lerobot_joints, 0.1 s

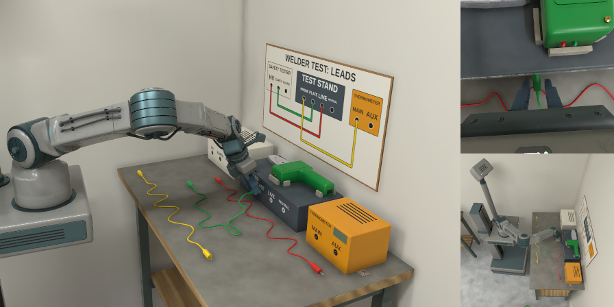R joints 50 69 69 103 85 -51 52, 664 -44 853, 41 0 -91, 9 -99 5, 25. Torso joints 513. Base. Camera 114 -1236 1482, 34 87 -36, 93 -36 1
{"j1.pos": 49.6, "j2.pos": 68.7, "j3.pos": 69.1, "j4.pos": 103.2, "j5.pos": 85.3, "j6.pos": -51.0, "j7.pos": 52.0, "grip.pos": 23, "t1.pos": 512.9, "forward.pos": 0.0, "left.pos": 0.0, "turn_left.pos": 0.0}

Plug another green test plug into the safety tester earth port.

{"j1.pos": 52.6, "j2.pos": 65.7, "j3.pos": 73.0, "j4.pos": 106.7, "j5.pos": 88.6, "j6.pos": -52.3, "j7.pos": 49.2, "grip.pos": 23, "t1.pos": 514.0, "forward.pos": 0.0, "left.pos": 0.0, "turn_left.pos": 0.0}
